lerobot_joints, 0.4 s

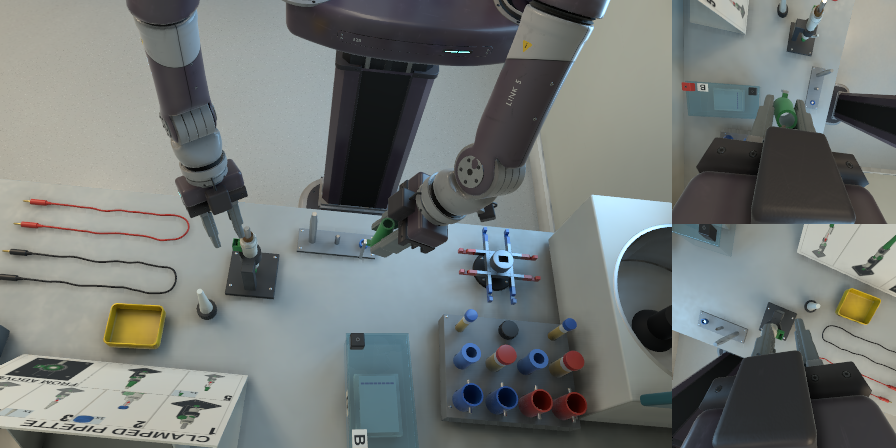R joints 25 53 8 117 -59 -21 3, 428 -284 1013, 32 19 -93, 52 -85 1, 31. L joints -17 41 16 94 -130 -32 63, 460 -33 1107, -1 -43 -90, -100 2 0, 29. Torso joints 924. Base. Camera 830 -137 1809, -48 4 -88, -6 99 8
{"right_j1.pos": 25.1, "right_j2.pos": 52.6, "right_j3.pos": 8.5, "right_j4.pos": 117.3, "right_j5.pos": -59.2, "right_j6.pos": -21.4, "right_j7.pos": 2.7, "right_grip.pos": 33, "left_j1.pos": -17.4, "left_j2.pos": 40.5, "left_j3.pos": 15.7, "left_j4.pos": 94.0, "left_j5.pos": -129.7, "left_j6.pos": -32.3, "left_j7.pos": 62.7, "left_grip.pos": 31, "t1.pos": 923.9, "forward.pos": 0.0, "left.pos": 0.0, "turn_left.pos": 0.0}

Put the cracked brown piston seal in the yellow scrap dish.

{"right_j1.pos": 23.1, "right_j2.pos": 56.9, "right_j3.pos": 10.9, "right_j4.pos": 119.7, "right_j5.pos": -45.5, "right_j6.pos": -26.6, "right_j7.pos": -14.0, "right_grip.pos": 33, "left_j1.pos": -17.4, "left_j2.pos": 39.3, "left_j3.pos": 19.4, "left_j4.pos": 91.5, "left_j5.pos": -129.8, "left_j6.pos": -32.4, "left_j7.pos": 62.9, "left_grip.pos": 0, "t1.pos": 927.3, "forward.pos": 0.0, "left.pos": 0.0, "turn_left.pos": 0.0}
